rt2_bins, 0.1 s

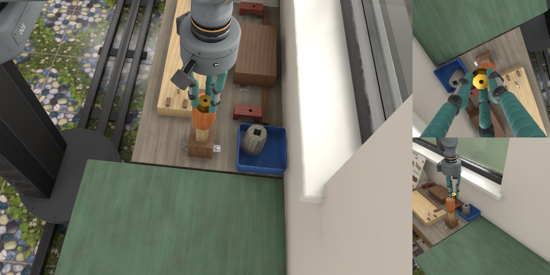R 557 -117 280, 1 0 -100, -96 -29 -1, 29. Base. Camera 564 -538 872, 0 49 -87, 99 9 5

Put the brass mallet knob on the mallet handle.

0 128 134 124 128 128 133 254 128 128 128
